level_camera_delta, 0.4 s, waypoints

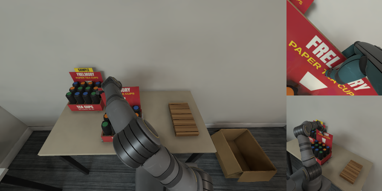R -151 504 523, 2 99 15, 1 -15 99, 0, tips 13 33 103, 18 42 105, 4 44 104. Base. Camera 1541, 0 71 70, 100 0 0

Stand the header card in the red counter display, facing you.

R505507500500500502500t506529484i497476485m500491495
